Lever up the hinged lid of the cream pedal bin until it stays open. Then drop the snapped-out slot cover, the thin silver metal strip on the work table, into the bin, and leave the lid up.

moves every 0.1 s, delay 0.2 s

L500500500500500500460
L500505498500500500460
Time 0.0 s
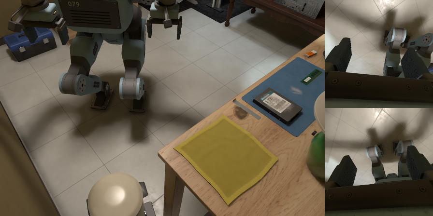C549 R407611419500600500400500510094e321581467 L499625449500600500400500510094e576595511

L499513495500500500460
L498523490499501501460
L498532485498502503460
L497541482496503504464
L497546480495505505500e501511495
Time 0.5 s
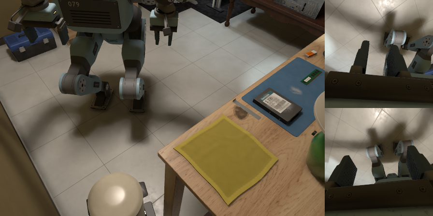C549 R407611419500600500400500510094e321581467 L499632446499600499401499511025e576596509

L497547478494506506500e501512495
L497547477493505506500e502521493
L497548477493506507500e501520493
L498548476493506507500
L499546475491506507500
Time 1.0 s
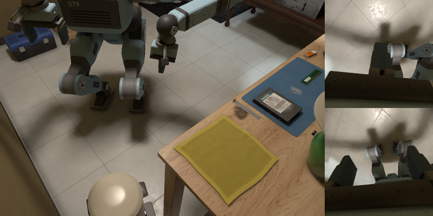C549 R407611419500600500400500510094e321581467 L497658434488599490403490520000e577604506

L499546475491507507500
L500546475491507507500
L500546474490507506500e498520490
L501546474490507506500e496519488
L501546474490507506500
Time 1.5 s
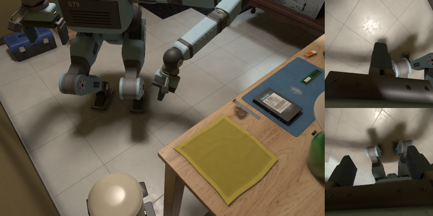C549 R407611419500600500400500510094e321581467 L496684420473594478408482535000e576612500

L501545473489506505500
L501546474489505504500
L502546475490505503500e488516478
L501546475490505503500
L501546475489504502500
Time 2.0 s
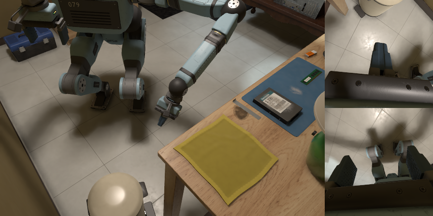C549 R407611419500600500400500510094e321582467 L496709406461585465415482549000e572623492

L501547476489503501500
L499547477490503500500e480528478
L498548477491502499500
L497547477491501499500
L496548479492501499500
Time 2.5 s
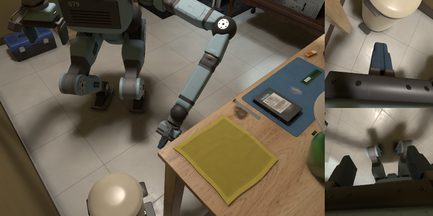C549 R407611419500600500400500510094e321581467 L496733395457578454419489557000e563636480

L494545480493500498500
L493540481494499498500
L493530483495500499500
L496523488
L498513492
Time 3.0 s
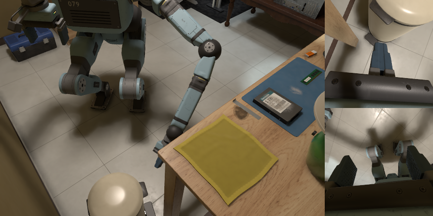C549 R407611419500600500400500510094e321581467 L492759383458571444420499560000e551660476

hold
hold
hold
L499501499
L496506496500499500500
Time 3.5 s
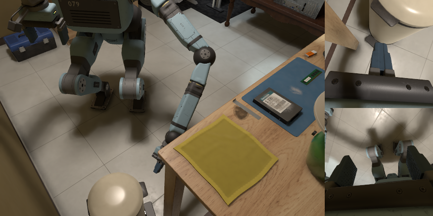C549 R407611419500600500400500510094e321581467 L491764380458571443420500560000e546670478

L492514492500498500500
L486522487500497500500
L482528484500497500500e465526491
L482529482500498500500
L485526483500498500500
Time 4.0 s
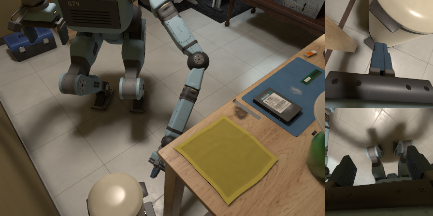C549 R407611419500600500400500510094e321581467 L486771376459571442418500557000e540676476

L489521486
L492515489
L494507492
L496501495
L499492496500500499500
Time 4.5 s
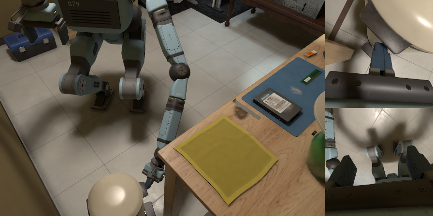C549 R407611419500600500400500510094e321581467 L480782369460571441417500556000e519691474

L499485498
L498475498501500499500
L497468498502500499500e525461483
L494461497502500499500e522450477
L491456497503500499500
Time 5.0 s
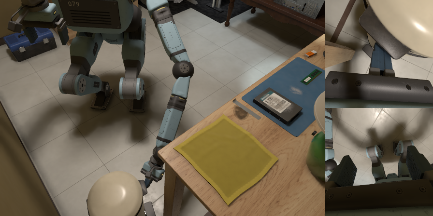C549 R407611419500600500401500510094e321581467 L479775367462572442417500556000e523685471

L488454496503500498500
L487455495503500498500
L483456494503500498500e498453483
L480458493504500498500e495461486
L476459491e492468488
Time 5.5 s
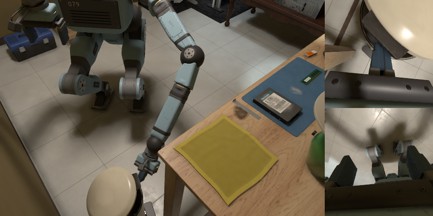C549 R407611419500600500400500510094e321581467 L473751365464575445417500555000e529656459

L473462490503500499500
L471464488503500498500
L469466488503500498500
L466469487503500498500
L465472486503500498500e474488488
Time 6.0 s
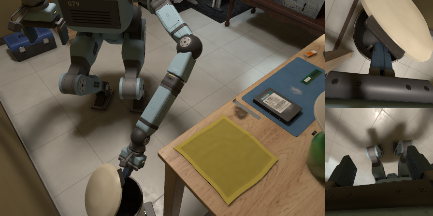C549 R407611419500600500400500510094e321581467 L459730360466579449417500556000e524640452

L464476485503500498500e469489488
L461478484503500498500
L460482484503500499500
L460486484502500499500
L463491485502500498500
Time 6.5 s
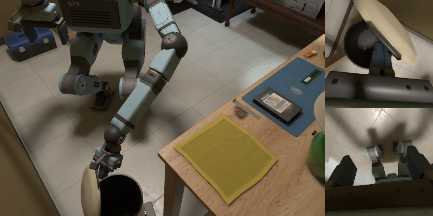C549 R407611419500600500400500510094e321581467 L439716352469583454417500556000e509634446

L467494487502500498500
L474496490e466505496
L479498492501500499500e471505499
L485499493e476505500
L489500495
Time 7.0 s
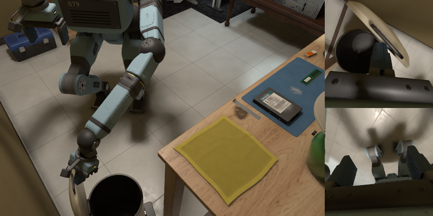C549 R407611419500600500400500510094e321581467 L421712345472586458417500556000e488638443

hold
hold
L500500500
hold
hold
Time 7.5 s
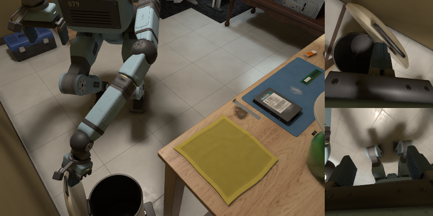C549 R407611419500600500400500510094e321581467 L417712343472586458417500556000e480640443

L508495503500500500536
L516490507501499500500
L525484512501497500500
L533482518502495500500
L541479521503492500500e549467505
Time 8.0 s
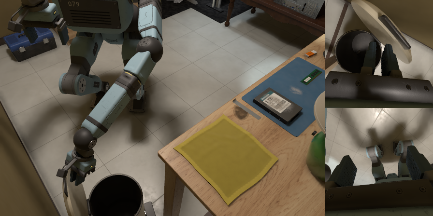C549 R407611419500600500400500510094e321581467 L421709346473587458416500555025e485637443

Re500501500 L543479524504491501500e547465509
L545479525505490501500
L546479525505489500500
L546480525505488500500e541472517
L546480525506487500500
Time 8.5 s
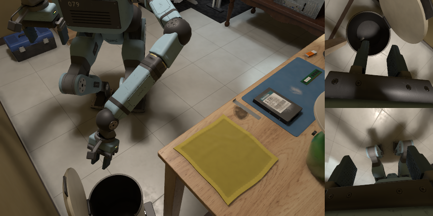C549 R407611419500600500400500510094e321581467 L444698358479589459408496540036e511620446

L546480525506486500500
L547481524506486500500
L547481524506486501500
L547480523506486501500e538495526
L547479523506485500500
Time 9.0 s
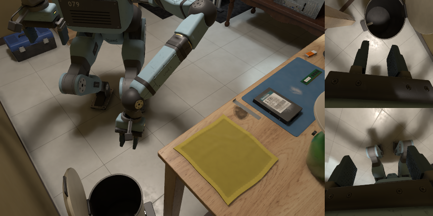C549 R407611419500600500400500510094e321581467 L470687371488593464401493515036e533607457

L547480523506485500500
L547480523506485500500
L548480522507485500500e527493528
L548480522507485500500e525492529
L547480522506486500500e526501530
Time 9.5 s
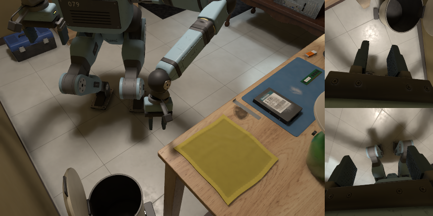C549 R407611419500600500400500510094e321581467 L495676383496596472401492487036e553604472

L548480521506486500500e527509531
L549481520506486500500e524506531
L549481521506486500500
L548481521505487500500
L549482519505488500500
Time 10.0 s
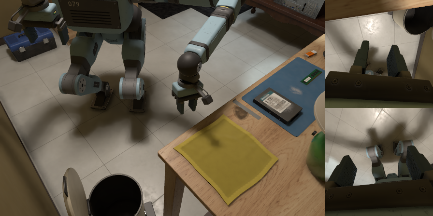C549 R407611419500600500400500510094e321581467 L519666394501598481407494463036e567604488

L549484519505489500500
L549485519504489500500e513503526
L549486519504490500500
L546491518504492500500
L541496516503494500500
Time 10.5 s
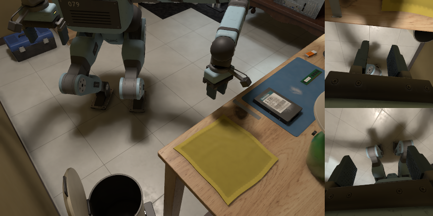C549 R407611419500600500400500510094e321581467 L549656405504600491419498441036e577607504

L530500512
L519502508
L509502504
L503501501500499500500
hold
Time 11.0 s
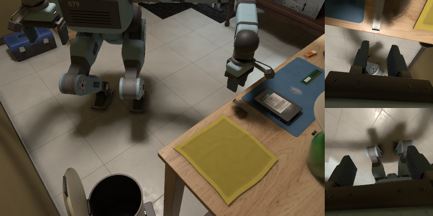C549 R407611419500600500400500510094e321581467 L566655412504600495424500435036e581612513

hold
L502508499501500500500
L505517498502500501500
L506525497503500503500
L506529497503499503500
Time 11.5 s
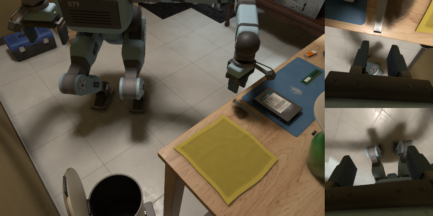C549 R407611419500600500400500510094e321581467 L567657412504600496424500435036e581612513

L505527498502499502500
L502521499501500501500
L501515500
L500511500
hold
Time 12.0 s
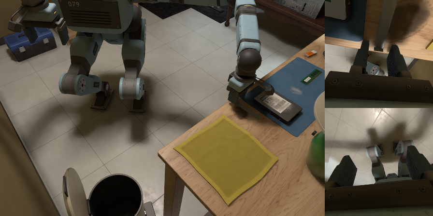C549 R407611419500600500400500510094e321581467 L569670411500600500425500434036e580614510

L500501500
hold
hold
L500500500500500500474
hold
hold
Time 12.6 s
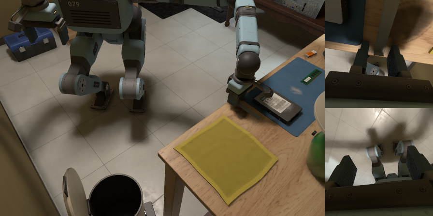C549 R407611419500600500400500510094e321581467 L569673411500600500425500434036e580615510

hold
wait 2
L499492501
L495484502
L486477504
L476474506
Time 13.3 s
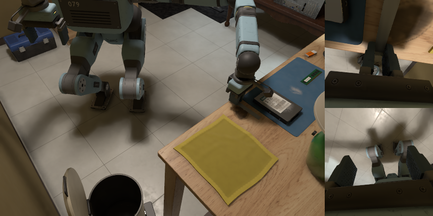C549 R407611419500600500400500510094e321581467 L569671411500600500425500434017e580615510

L464477509500501500500
L454482509499502500500
L448490507498505500500
L446499505497507500500e496494491
L446506502496508500500e495492489
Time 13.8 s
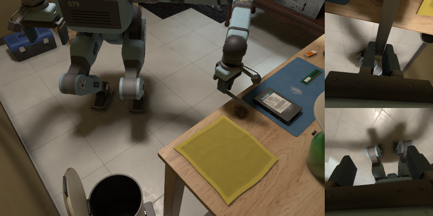C549 R407611419500600500400500510094e321581467 L556660414501600499424500435017e581614512

L447511499496508500500e493493484
L448516496496509499500e490493478
L450520493495510499500e488494475
L452524491494510500500e486496473
L454527489494511500500
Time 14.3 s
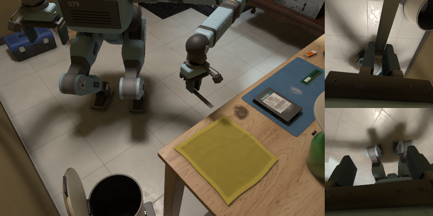C549 R407611419500600500400500510094e321581467 L524663416502600491415497448017e577610504

L456529486494511499500
L458532484494511499500
L461534483494512499500
L464536481494512499500e476505467
L465537479493512499500e475507468
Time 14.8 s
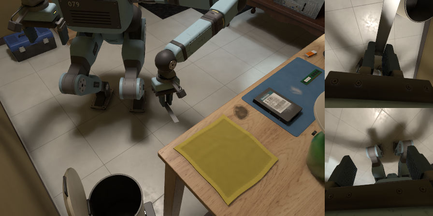C549 R407611419500600500400500510094e321581467 L499678409501598481406494466017e567609487

L467538478493512499500e475511470
L470540477493512499500e472515470
L472541476493511499500e473517473
L473541476494511499500e470520473
L475542475494512499500e470523475
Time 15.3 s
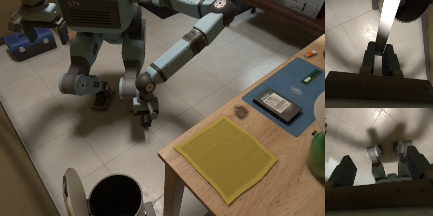C549 R407611419500600500400500510094e321581467 L481696400497596471401493487017e553615470

Re499499500 L477543474494511499500e471525478
L479544474493510499500e471527481
L481545474494510499500e470529483
L482544474494510499500e469530485
L483544474494509499500e467532487
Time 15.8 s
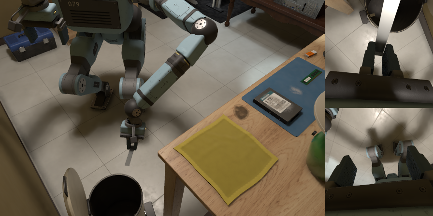C549 R407611419500600500400500510094e321582467 L465722385491591460401495511017e536628457

L484546474495509498500e464534489
L486547474496508499500e462535491
L488548475496506499500e460538494
L490547477497504499500e460541498
L492545480e460542503
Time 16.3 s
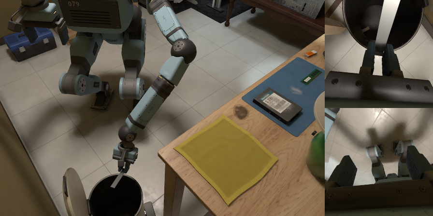C549 R407611419500600500400500510094e321581467 L455747372485588455404498528017e517645450

L494539484e463539507
L496531488499500500500
L498523493
L500518496
L501510498
